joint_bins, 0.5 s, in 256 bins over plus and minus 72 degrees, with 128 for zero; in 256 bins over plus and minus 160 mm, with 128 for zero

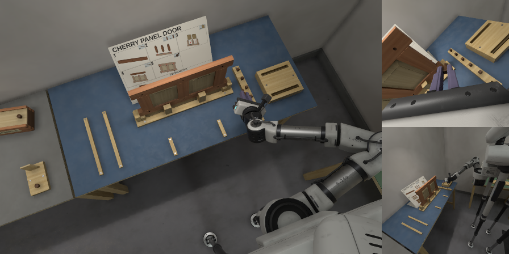R joints 81 107 -104 143 28 -67 -57, 702 -124 201, 79 -25 -56, -47 -84 -29, 11. Torso joints 684. Base. Camera 371 227 1228, 26 -10 -96, -35 -94 0

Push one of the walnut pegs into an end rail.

125 127 118 126 69 137 117 1 128 128 128 128
